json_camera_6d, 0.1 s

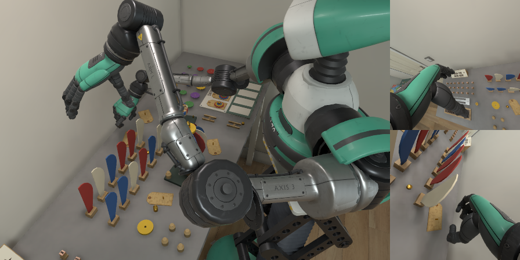R -292 -28 1354, -23 60 76, -57 56 -61, 22, tips 16 20 107, 17 70 108, 6 43 74, -10 40 66, -22 39 60. L -201 -54 699, 0 74 68, 99 -8 9, 96, tips 15 12 123, 21 -106 124, 4 -106 125, -13 -107 122, -28 -104 102. Base. Camera 975, 0 -74 -68
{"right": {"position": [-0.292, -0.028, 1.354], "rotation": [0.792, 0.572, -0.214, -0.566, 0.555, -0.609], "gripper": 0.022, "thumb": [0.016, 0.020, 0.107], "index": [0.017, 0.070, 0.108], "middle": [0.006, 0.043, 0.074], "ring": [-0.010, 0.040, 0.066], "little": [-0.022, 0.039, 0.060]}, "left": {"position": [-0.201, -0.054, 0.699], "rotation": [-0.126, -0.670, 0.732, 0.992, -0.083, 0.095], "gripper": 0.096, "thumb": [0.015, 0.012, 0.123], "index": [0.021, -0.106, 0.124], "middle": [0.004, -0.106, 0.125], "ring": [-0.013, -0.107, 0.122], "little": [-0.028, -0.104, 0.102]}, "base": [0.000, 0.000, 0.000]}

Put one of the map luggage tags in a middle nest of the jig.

{"right": {"position": [-0.292, -0.003, 1.379], "rotation": [0.753, 0.632, -0.184, -0.598, 0.539, -0.593], "gripper": 0.011, "thumb": [0.018, 0.029, 0.106], "index": [0.017, 0.065, 0.108], "middle": [0.006, 0.043, 0.074], "ring": [-0.010, 0.040, 0.067], "little": [-0.021, 0.039, 0.060]}, "left": {"position": [-0.201, -0.055, 0.700], "rotation": [-0.126, -0.670, 0.732, 0.992, -0.083, 0.095], "gripper": 0.096, "thumb": [0.015, 0.012, 0.123], "index": [0.021, -0.106, 0.124], "middle": [0.004, -0.106, 0.125], "ring": [-0.013, -0.107, 0.122], "little": [-0.028, -0.104, 0.102]}, "base": [0.000, 0.000, 0.000]}
